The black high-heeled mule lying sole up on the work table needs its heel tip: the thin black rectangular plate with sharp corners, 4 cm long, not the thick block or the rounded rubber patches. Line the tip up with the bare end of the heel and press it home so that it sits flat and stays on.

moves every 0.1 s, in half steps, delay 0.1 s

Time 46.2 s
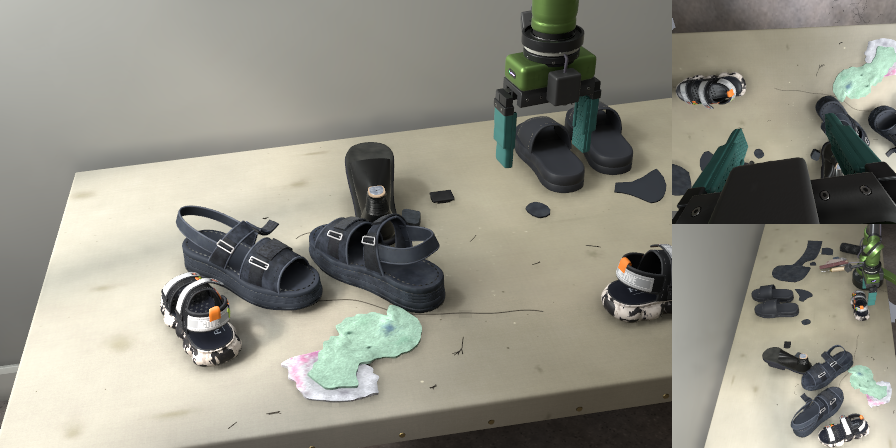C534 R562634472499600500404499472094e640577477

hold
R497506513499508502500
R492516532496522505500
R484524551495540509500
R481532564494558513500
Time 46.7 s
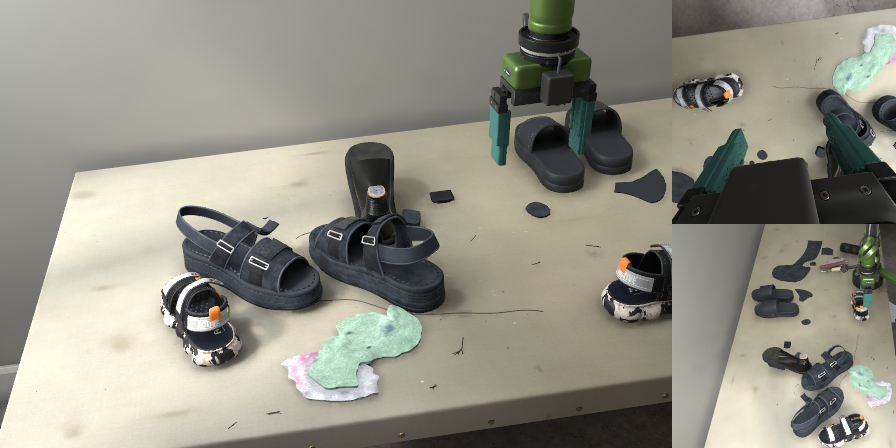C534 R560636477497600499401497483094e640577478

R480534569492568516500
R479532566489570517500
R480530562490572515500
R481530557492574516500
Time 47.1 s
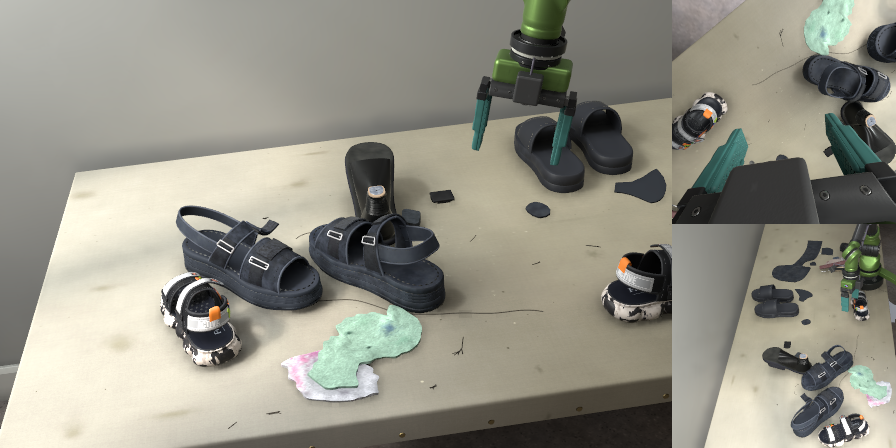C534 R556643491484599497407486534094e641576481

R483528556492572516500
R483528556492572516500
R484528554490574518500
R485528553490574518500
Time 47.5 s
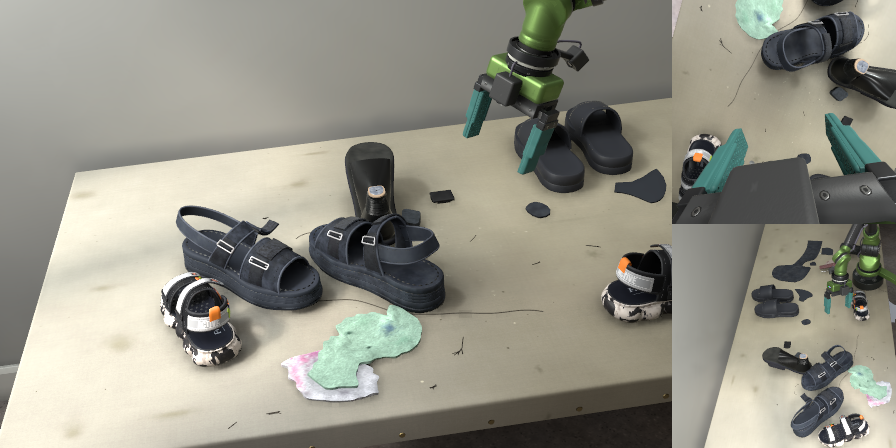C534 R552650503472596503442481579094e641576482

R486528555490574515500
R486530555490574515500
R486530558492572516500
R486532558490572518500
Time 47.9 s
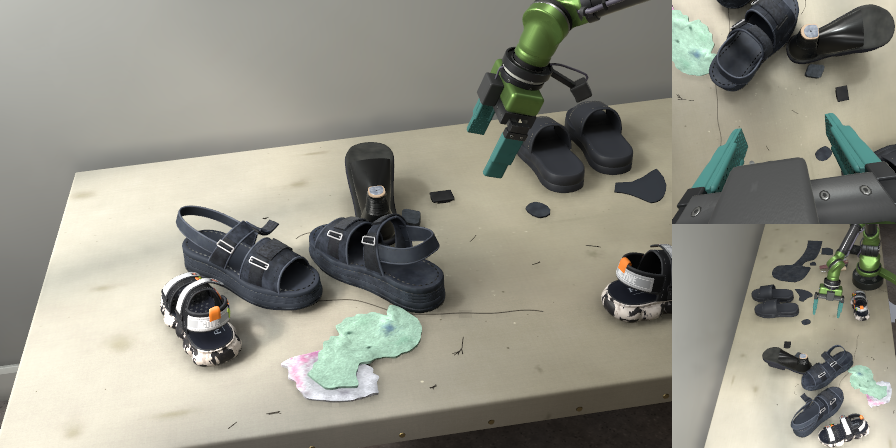C534 R549656516465593514495483598094e639577482

R486534561490572518500e463518488
R486536564492572516500
R488536562493566515500
R489536561493558512500
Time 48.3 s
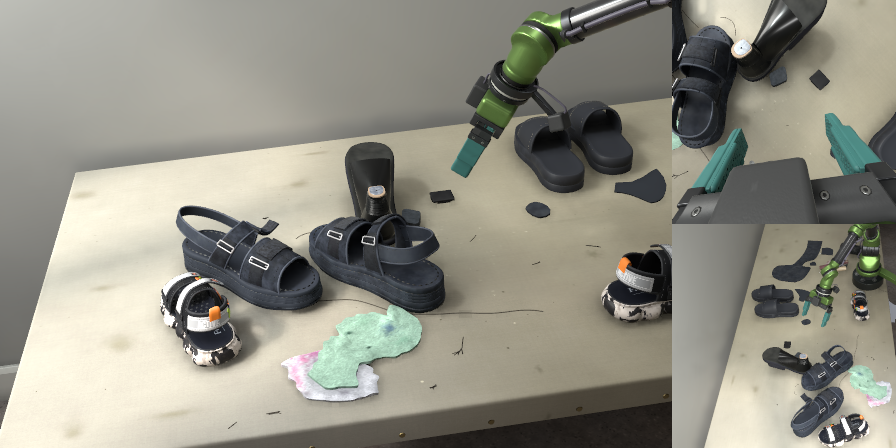C534 R546664529465589527549492587094e630581480

R489532551494544511500
R491524539496530507500
R495514525499516504500
hold
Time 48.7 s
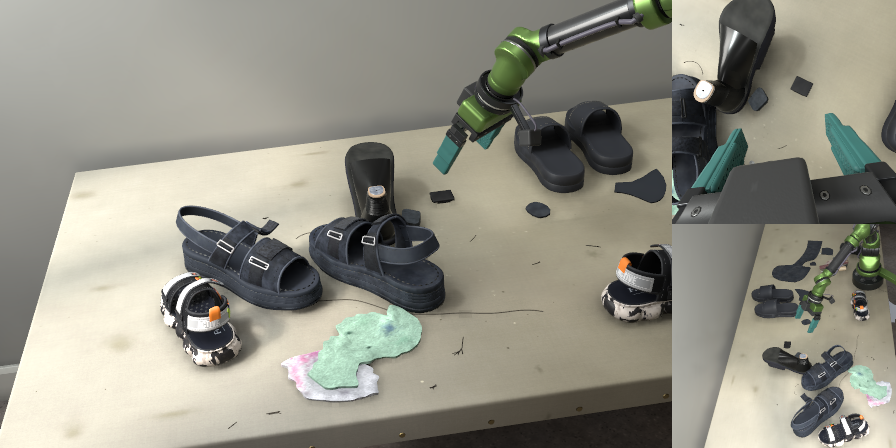C534 R544670539468588534573500569094e621587481

hold
R499502502500502500466
R492504519502510501500
R484506539503522503500
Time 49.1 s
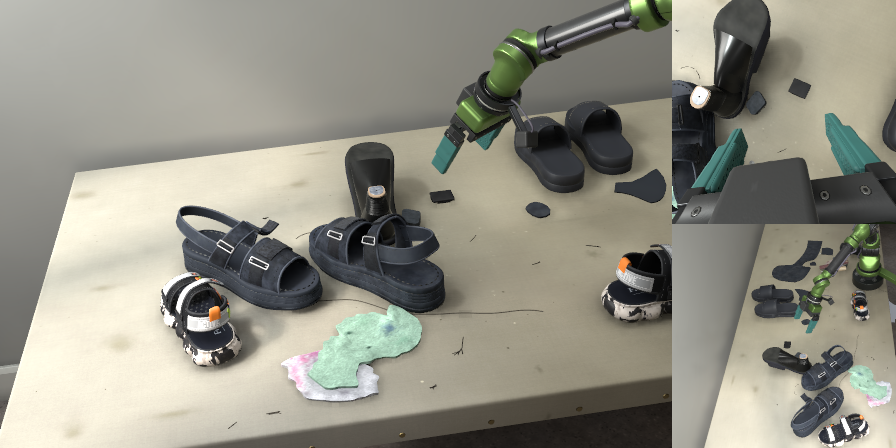C534 R543671541469588535574500567094e620588481

R481518554506540502500
R480532562506554502500
R483546556507560504500
R489558545509556505500
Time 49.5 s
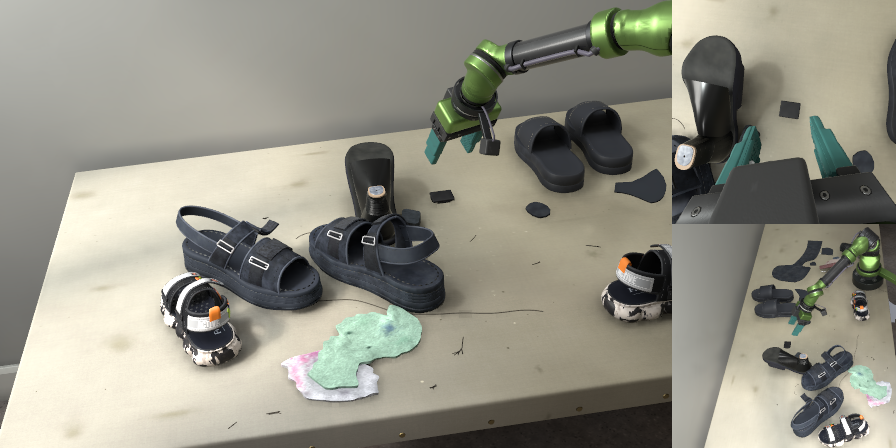C534 R539676553481586547592499539060e609598480

R492566532507538504500
R495566525503522503500
R497554516
R498538509
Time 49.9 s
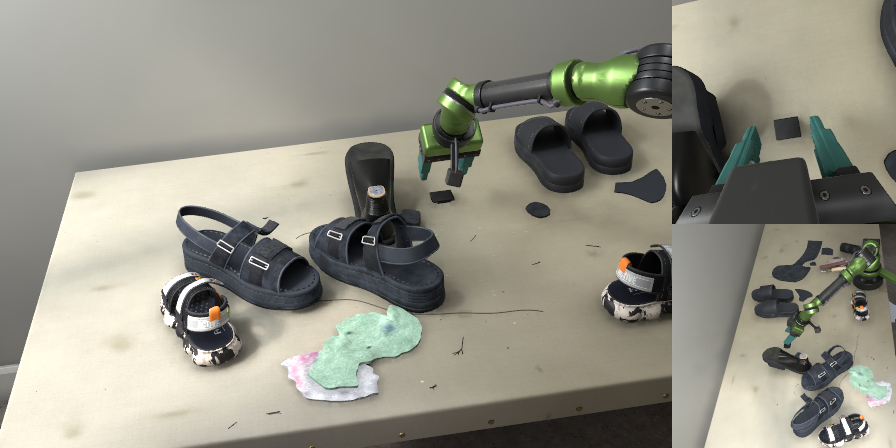C534 R538690560493584554599500514060e598615481

R499520502
R500506500
hold
hold
R501514506
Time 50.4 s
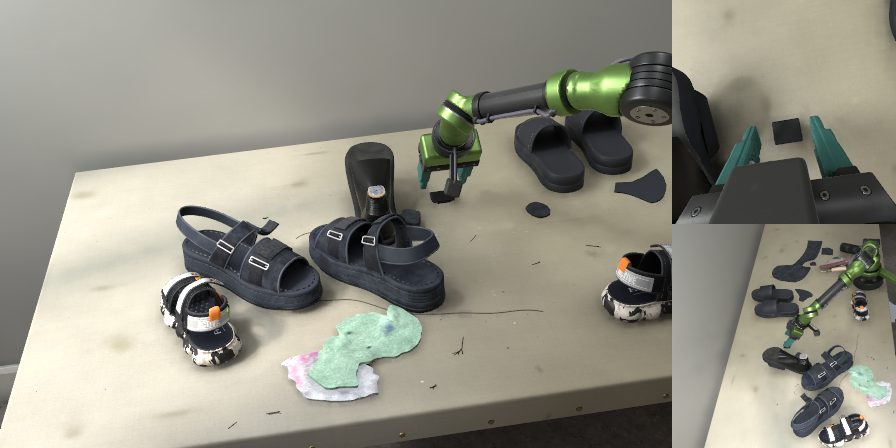C534 R537694560492584554599500514060e597618482

R498528512
R500532510
R499526507500500500460
R501518506500500500460
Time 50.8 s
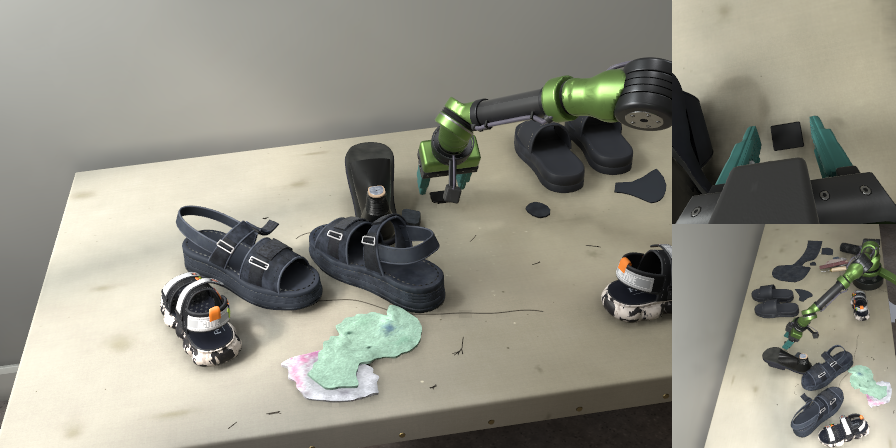C534 R537698562492584554599500514060e596621483

R500512503500500500460
hold
R498502499500500500460
R500500497500500500460
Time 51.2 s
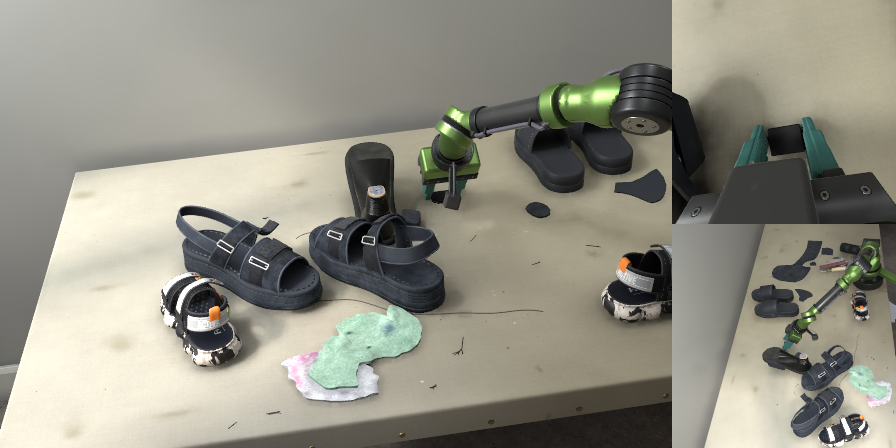C534 R537701563492584554599500514040e595622484

hold
hold
hold
R500474500
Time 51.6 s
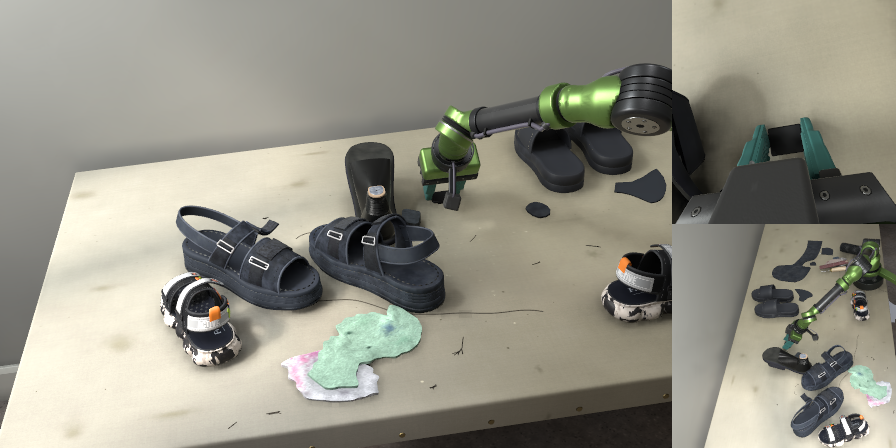C534 R537701562492584554599500514039e595622484

R498444499500498500500
R489420494500484500500
R482408488501468498500
R474414478501450498500
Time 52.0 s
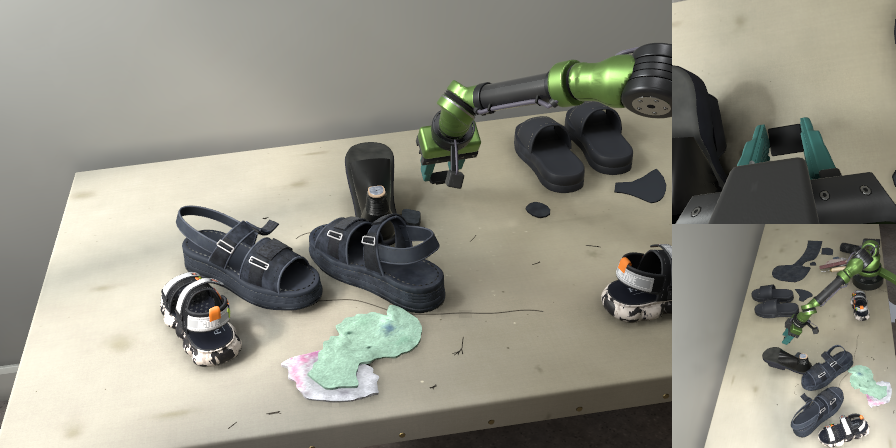C534 R536688561488584553597500523039e598616483

R464428471500438500500
R458444466498430499500
R455456460498428499500
R450468454499426502500
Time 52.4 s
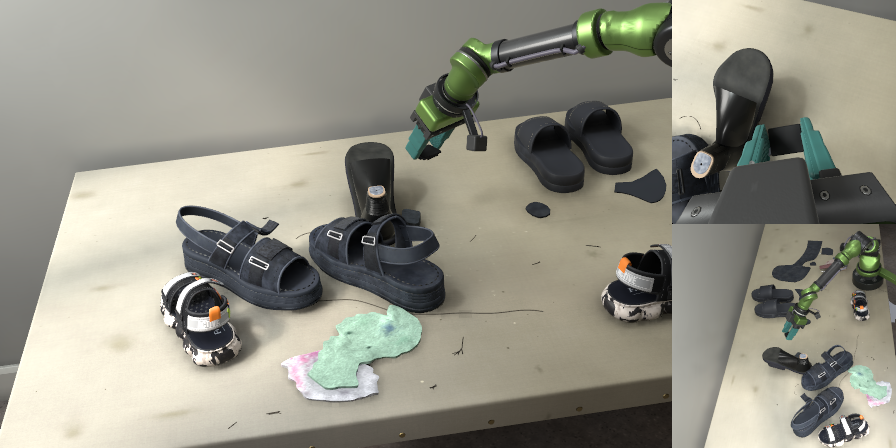C534 R528673555465584541576499565039e607602487

R447478448499426502500
R445488444500426500500
R446496443500428500500
R448500447500438503500
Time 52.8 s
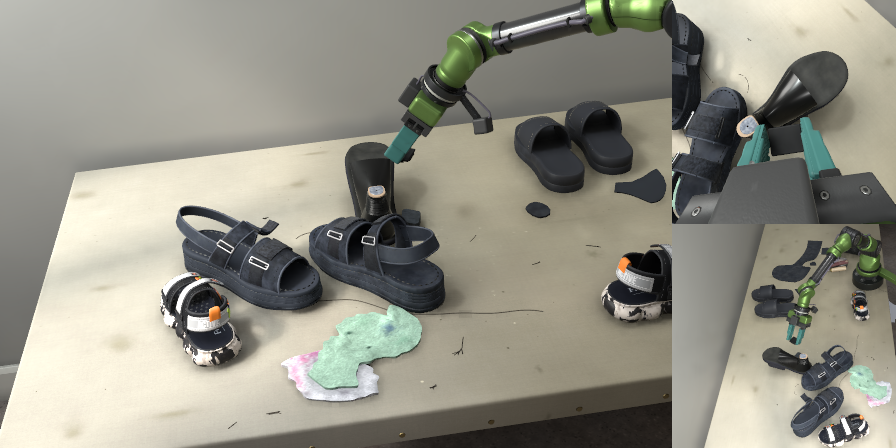C534 R516669543449584516530500595039e613599499

R453502451500448503500
R462502458500462500500
R470502470500476500500
R483502483500488500500
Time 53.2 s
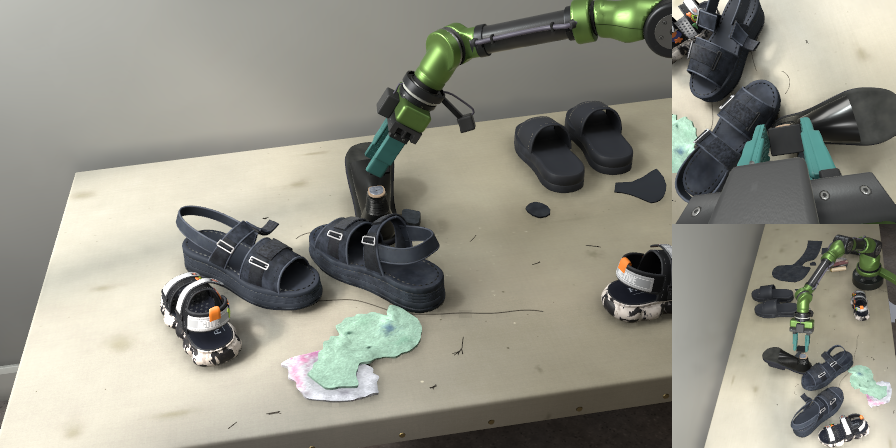C534 R507669533446584498496500600039e609606506

hold
hold
hold
R503512500
R506526499
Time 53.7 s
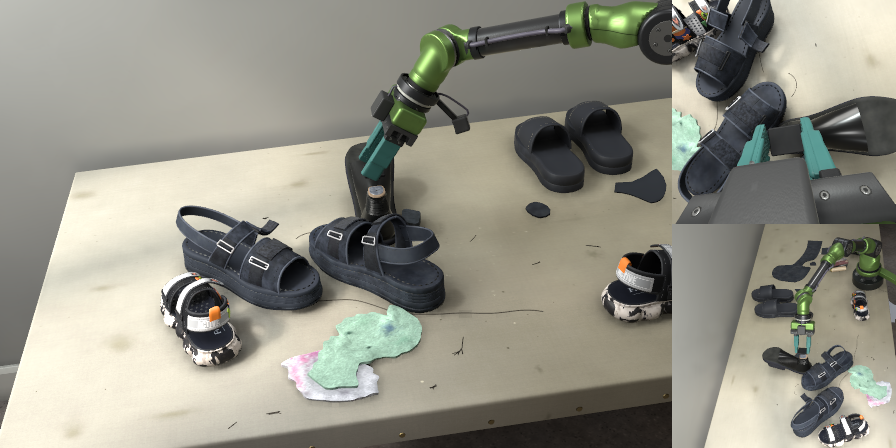C534 R505670532446584496492500600039e608609506

R504532498
R503530500
R503522500
R500514500
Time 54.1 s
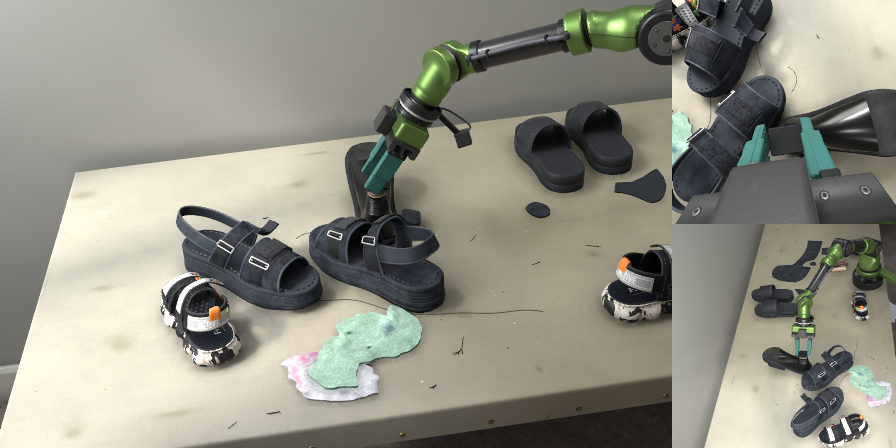C534 R506676532446584496492500600039e608609507

R500510500
R500510500
R500512500
R500516500
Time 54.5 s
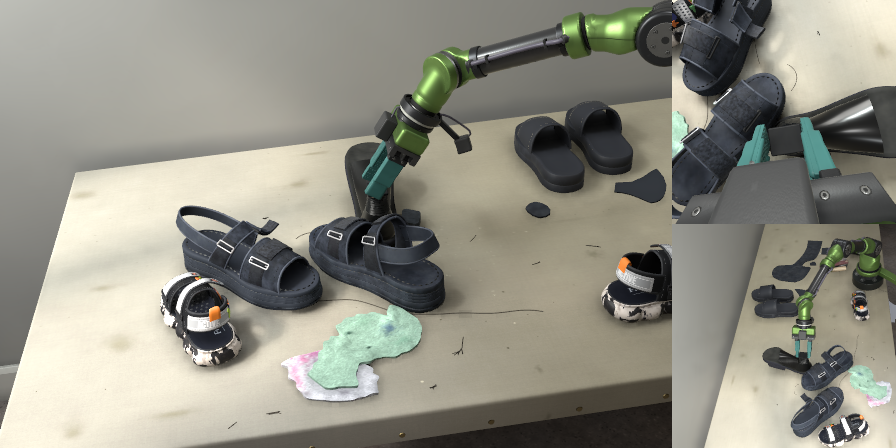C534 R506678531446584496492500600039e608610507

R500522500
R503528500
R503528500
hold
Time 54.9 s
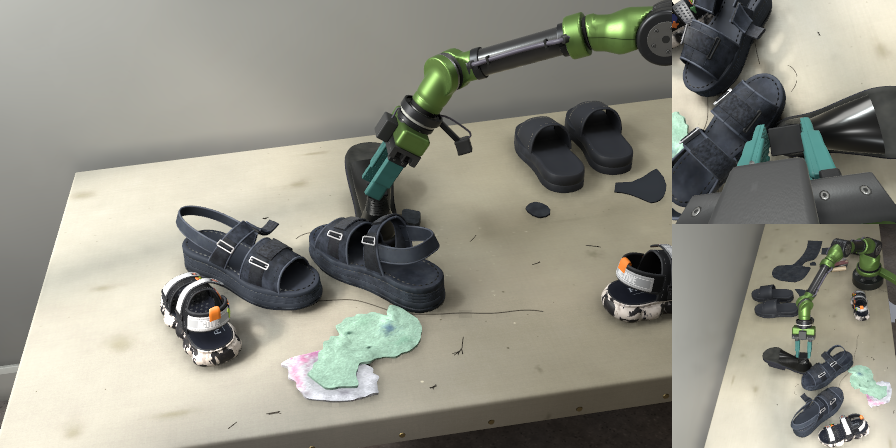C534 R506678531445583496493500600039e608610507

hold
R502516501
R502504501
R502498501
R502492501
hold
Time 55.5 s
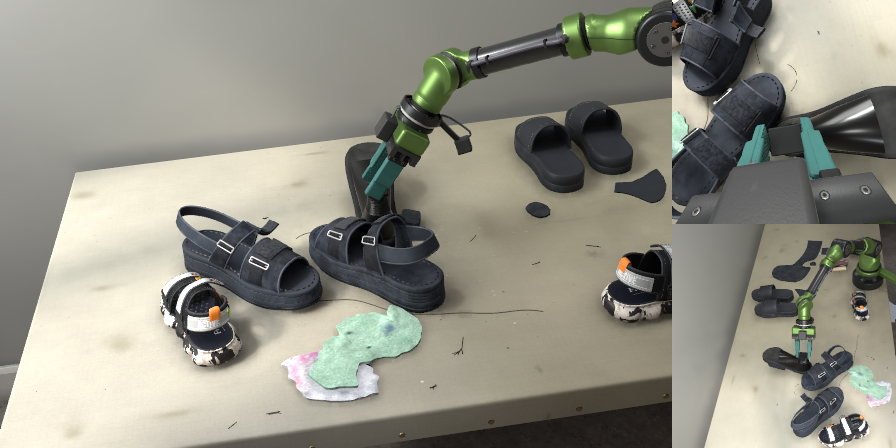C534 R506678531446584495492501600039e608610507

hold
hold
R500500500
R500504500502502501525
R500504500
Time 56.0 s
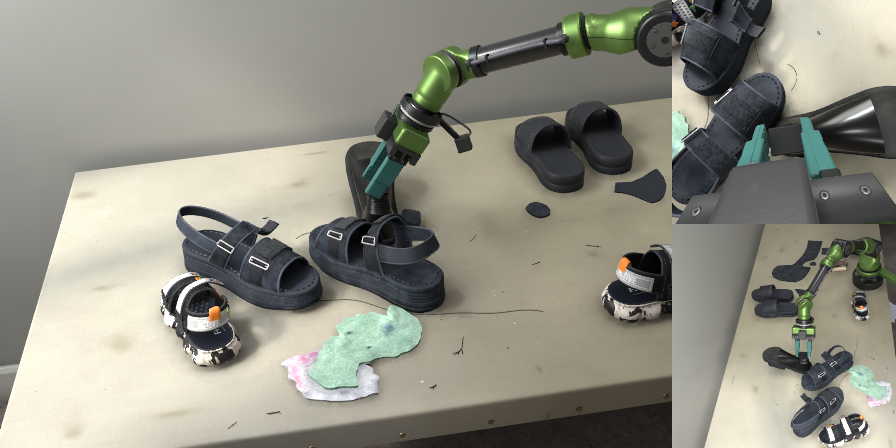C534 R506678531446584496493500600039e608610507

hold
hold
hold
hold
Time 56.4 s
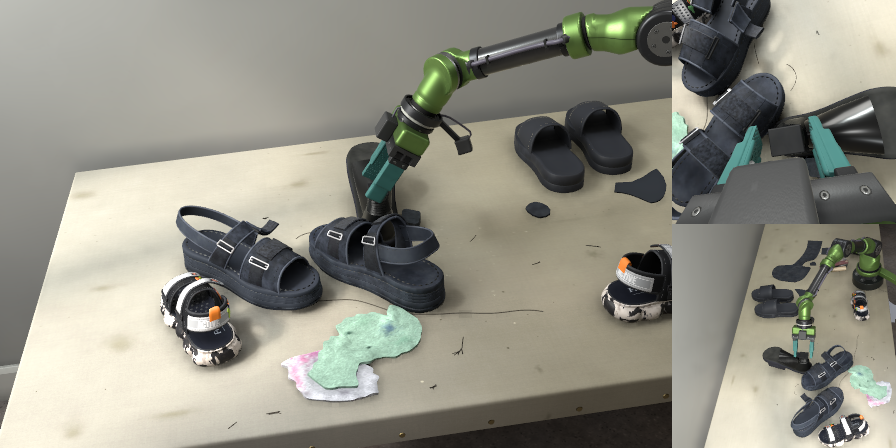C534 R506678531445584496493500600064e608610507

R500498500
R503484500
R507464501
R517442501
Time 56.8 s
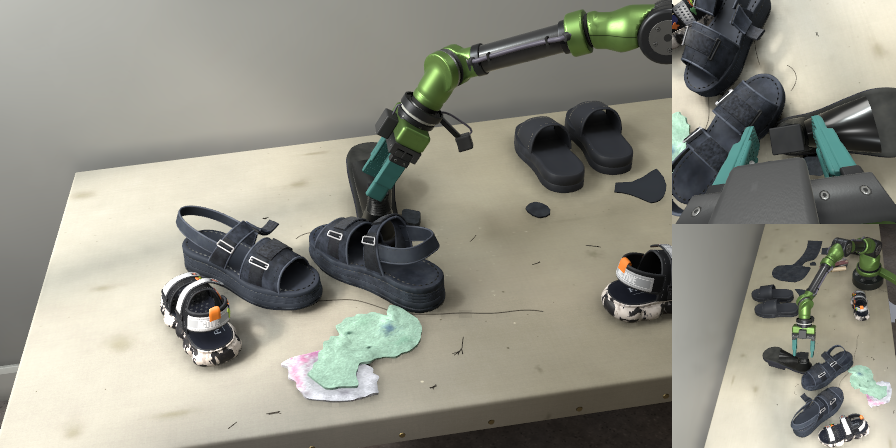C534 R507676531445584496493500600064e608609507

R529426503
R536424504
R539432503
R532450503e526468488
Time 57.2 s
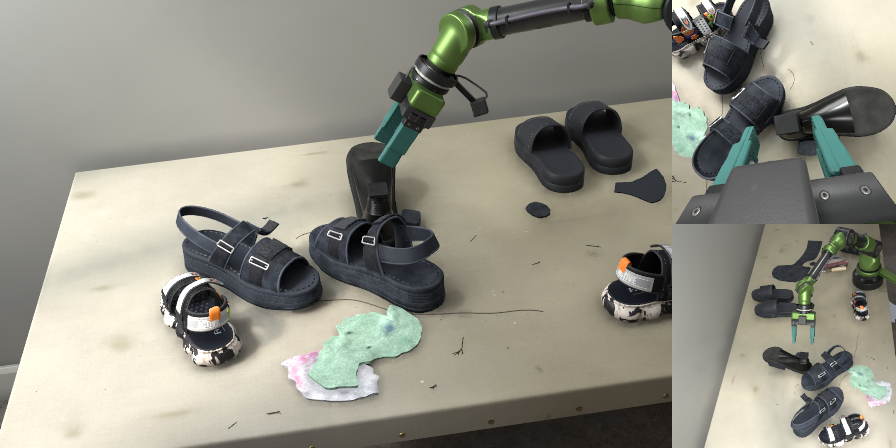C534 R513661532445584497493500600064e614600505

R523468501
R511484499
hold
hold
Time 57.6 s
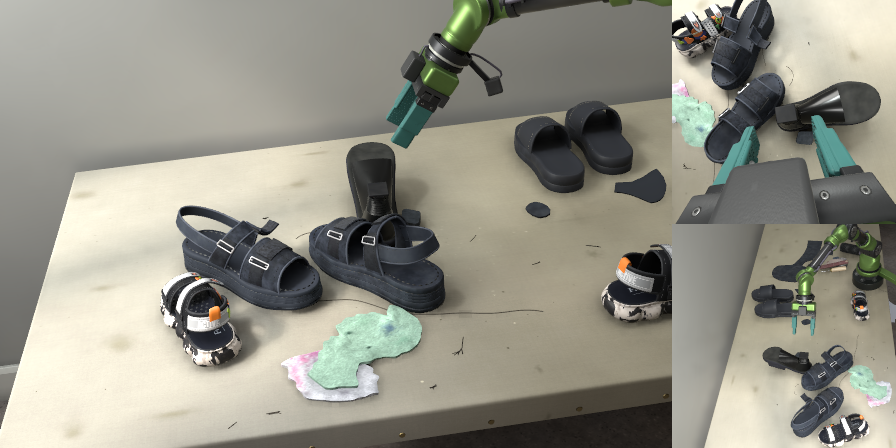C534 R517654532445584497493500600064e619594503

hold
hold
hold
hold
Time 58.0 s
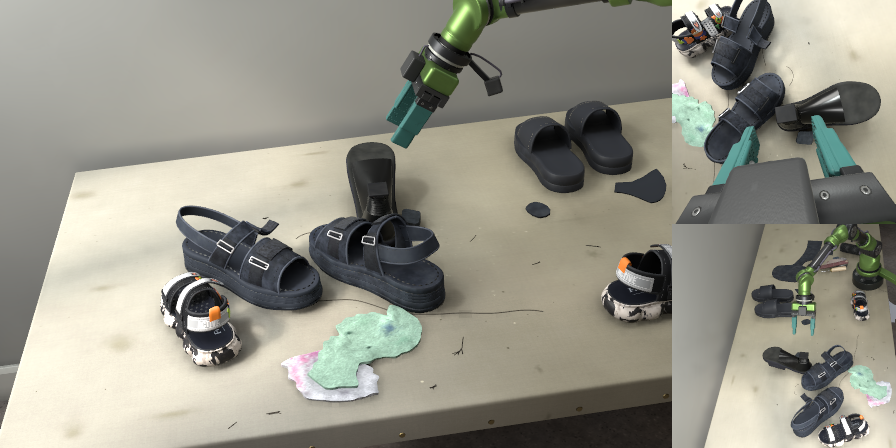C534 R517654532445584497493500600064e619594503

hold
hold
hold
hold
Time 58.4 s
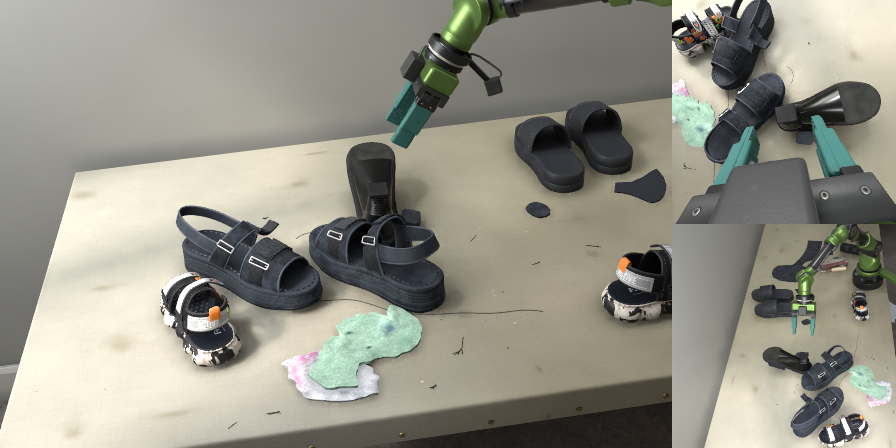C534 R517654532445584497493500600064e619594503

done
